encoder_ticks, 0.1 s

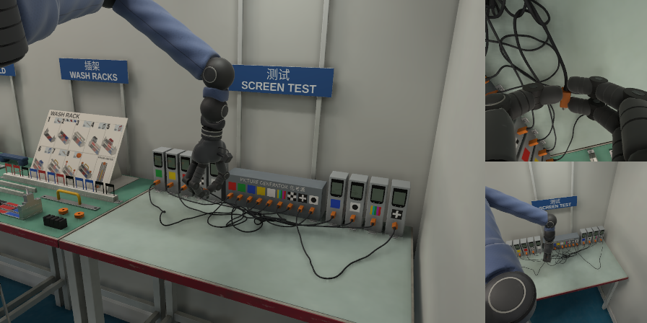R joints 106 7 118 123 64 -2 18, 454 -611 112, 7 10 -99, -59 81 4, 5, tips 0 -15 159, 15 10 159, -15 13 160. Torso joints 768. Base. Camera -601 -590 543, 95 -12 -30, -12 -99 2
3251,2129,3389,3444,2771,2021,2255,5,0,-15,159,15,10,159,-15,13,160,768,0,0,2048

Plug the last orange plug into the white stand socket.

3262,2105,3419,3432,2732,1995,2502,0,0,3,146,15,-3,151,-15,-3,151,768,0,0,2048
